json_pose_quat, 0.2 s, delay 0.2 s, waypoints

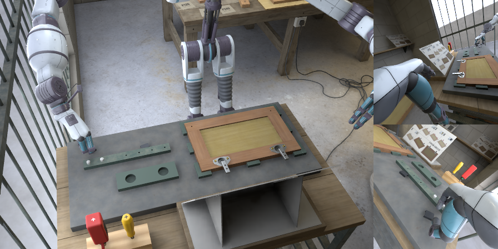R 486 -670 59, 8 4 -100, 92 37 9, 14, tips 24 34 133, 26 83 135, 8 54 93. L 712 318 191, -4 -42 -91, -55 76 -33, 119, tips 21 14 152, 30 -130 154, 6 -130 154. Base. Camera 1407 -522 1078, -67 18 -72, 26 96 0
{"right": {"position": [0.486, -0.670, 0.059], "rotation": [0.025, 0.558, 0.828, 0.038], "gripper": 0.014, "thumb": [0.024, 0.034, 0.133], "index": [0.026, 0.083, 0.135], "middle": [0.008, 0.054, 0.093]}, "left": {"position": [0.712, 0.318, 0.191], "rotation": [0.081, 0.278, -0.936, 0.201], "gripper": 0.119, "thumb": [0.021, 0.014, 0.152], "index": [0.030, -0.130, 0.154], "middle": [0.006, -0.130, 0.154]}, "base": [0.000, 0.000, 0.000]}

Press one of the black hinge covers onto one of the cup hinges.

{"right": {"position": [0.484, -0.656, 0.037], "rotation": [0.026, 0.563, 0.825, 0.035]}, "left": {"position": [0.712, 0.317, 0.190], "thumb": [0.021, 0.013, 0.152]}, "base": [0.000, 0.000, -0.001]}
